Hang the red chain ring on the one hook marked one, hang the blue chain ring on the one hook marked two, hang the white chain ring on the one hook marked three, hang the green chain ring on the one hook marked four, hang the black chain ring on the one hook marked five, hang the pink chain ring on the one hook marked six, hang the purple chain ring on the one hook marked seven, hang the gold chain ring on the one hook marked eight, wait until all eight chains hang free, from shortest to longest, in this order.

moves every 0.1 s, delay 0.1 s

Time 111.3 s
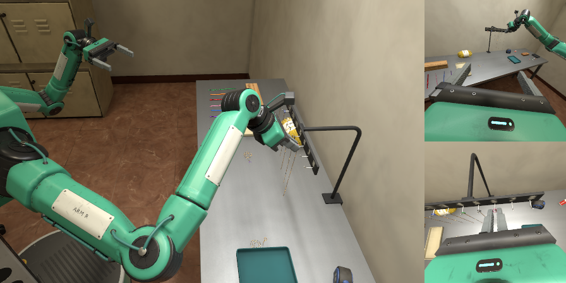C542 R557637398573568509513500401009e471639322 L417627502586517453452501412110e315693531

hold
hold
hold
hold
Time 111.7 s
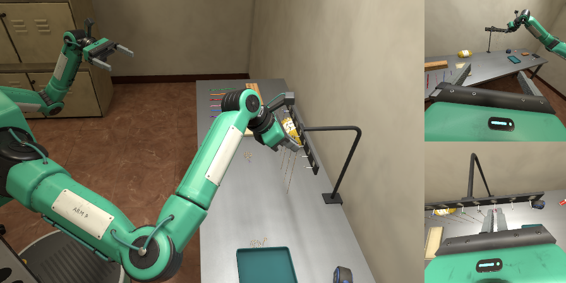C542 R557637398573568509513500401009e471639322 L417627502586517453452501412110e315693531

hold
hold
hold
hold
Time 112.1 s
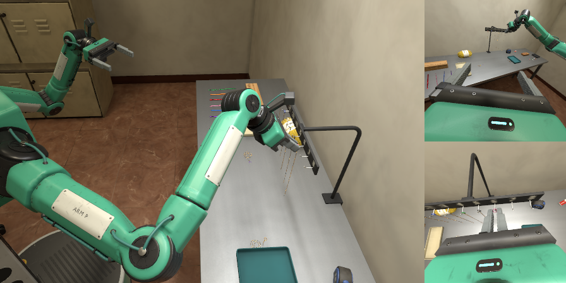C542 R557637398573568509513500401009e471639322 L417627502586517453452501412110e315693531

hold
hold
hold
hold
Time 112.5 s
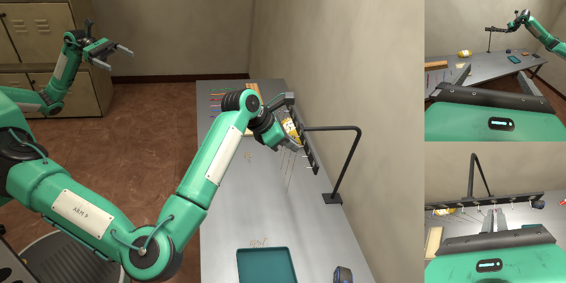C542 R557637398573568509513500401009e471639322 L417627502586517453452501412110e315693531

hold
R499499500500499500516
hold
hold
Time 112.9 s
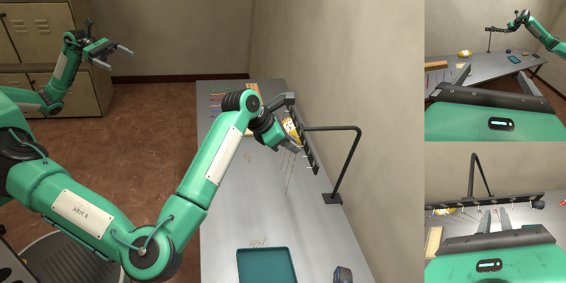C542 R557637398573568510513500401025e471639322 L417627502586517453452501412110e315693531

R498498500
hold
hold
hold
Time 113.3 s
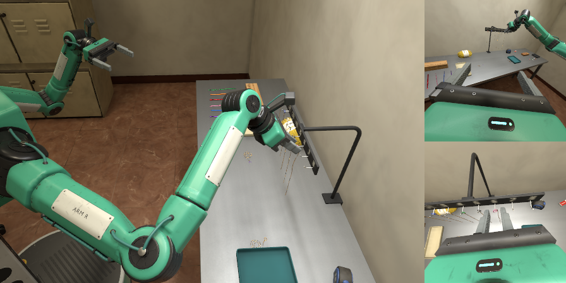C542 R557637398573568510513500401025e471638322 L417627502586517453452501412110e315693531

hold
hold
hold
hold
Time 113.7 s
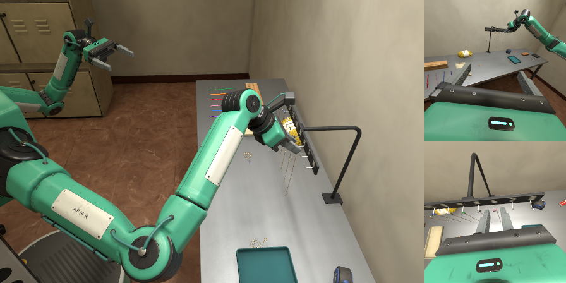C542 R557637398573568510513500401025e471638322 L418627502586517453452501412110e315693531

hold
hold
hold
hold
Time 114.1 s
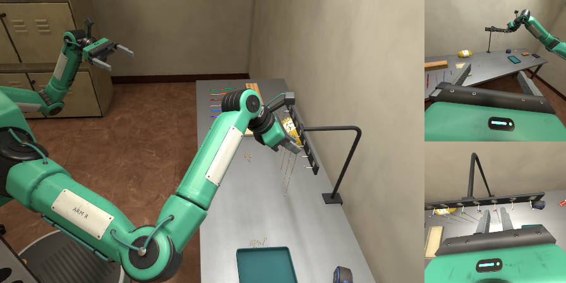C542 R557637398573568510513500401025e471638322 L417627502586517453452501412110e315693531

hold
hold
hold
hold
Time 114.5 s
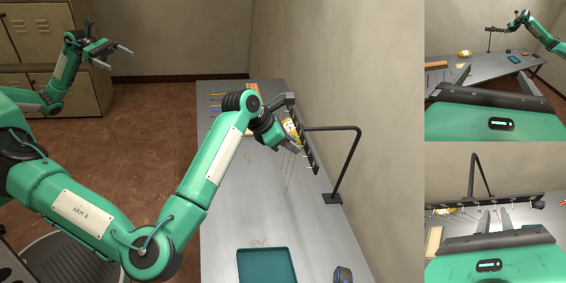C542 R557637398573568510513500401025e471638322 L417627502586517453452501412110e315693531

hold
hold
hold
hold
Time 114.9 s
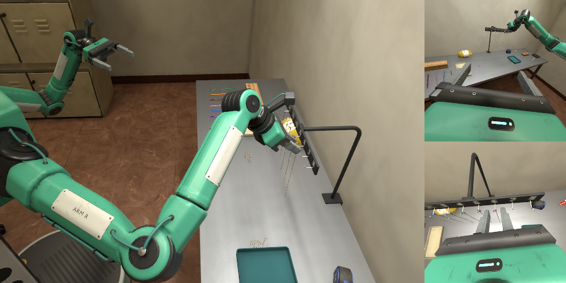C542 R557637398573568510513500401025e471638322 L417627502586517453452501412110e315693531

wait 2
R496497499
R493497500500499501500
R487499504500497502500
R483504508499494504500
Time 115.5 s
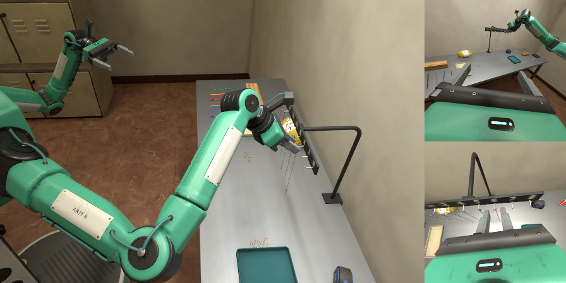C542 R556637398572569510514500401025e471638321 L418627502586517453452501412110e315693531

R479512514499490507500
R475520520498488509500
R474526524497487509500
R473529527497485510500
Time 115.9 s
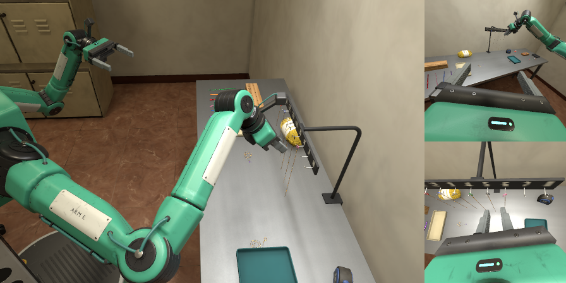C542 R547642404563575518527500404025e470638320 L417627502586517453452501412110e315693531

R475531528496485510500
R479531528495485509500
R484534530495485509500
R489535531495485509500
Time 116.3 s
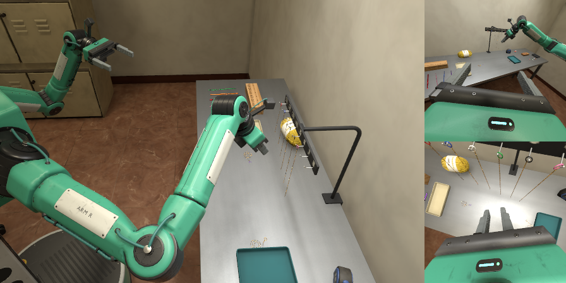C542 R537656416547585525548499412025e472642325 L417627502586517453452501412110e315693531

R493535532494485509500
R495535533493485508500
R496535533493485507500
R497535533493485507500
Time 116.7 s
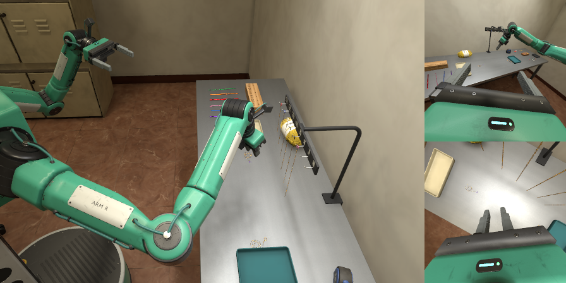C542 R534673430529592526567500426025e477650338 L418627502586517453452501412110e316693531

R497535532492485507500
R497535532491486506500
R498534530491486505500
R499534528491485505500
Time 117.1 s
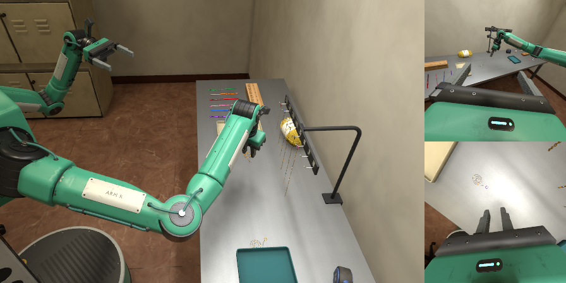C542 R534689445513597519582500443025e480657357 L418627502586517453452501412110e315693531

R502531523491485504500
R504529518491486503500
R506525513492488502500
R507520509493490502500
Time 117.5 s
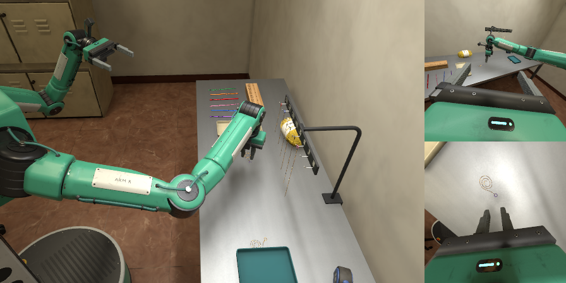C542 R535704456502600506593500463025e481660376 L418627502586517453452501412110e316693531

R505513505495493501500
R503507503498496500500
hold
hold
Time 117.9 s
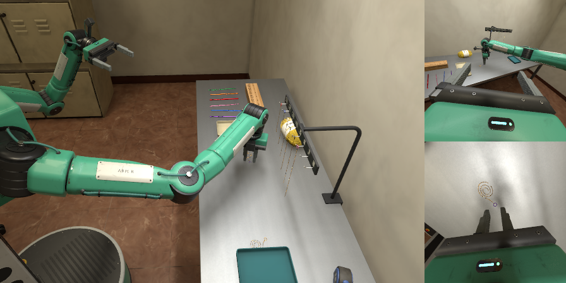C542 R538711459500600499597500474025e480660386 L418627502586517453452501412110e316693531

R499499499
hold
hold
hold
